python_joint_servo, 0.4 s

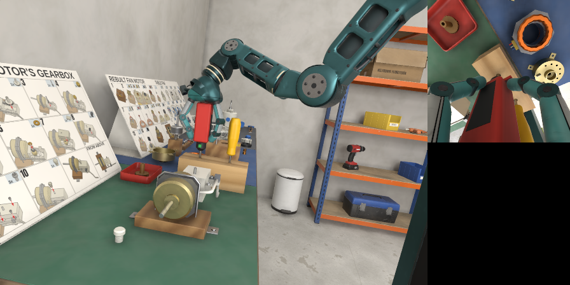R joints 36 23 89 35 -91 129, 482 -208 937, -3 5 -100, -92 -40 1, 44, tips 0 -31 151, 20 12 150, -31 18 152. Torso joints 768. Camera 408 562 1077, 5 -98 -20, -99 -7 13
arm.servo_j([0.624, 0.407, 1.545, 0.607, -1.588, 2.258])
arm.gripper.move(0.044)
arm.move_thumb(0.000, -0.031, 0.151)
arm.move_index(0.020, 0.012, 0.150)
arm.move_middle(-0.031, 0.018, 0.152)
torso.move(0.768)

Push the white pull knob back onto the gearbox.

arm.servo_j([0.624, 0.409, 1.553, 0.607, -1.597, 2.264])
arm.gripper.move(0.070)
arm.move_thumb(0.000, -0.043, 0.152)
arm.move_index(0.036, 0.021, 0.152)
arm.move_middle(-0.038, 0.022, 0.152)
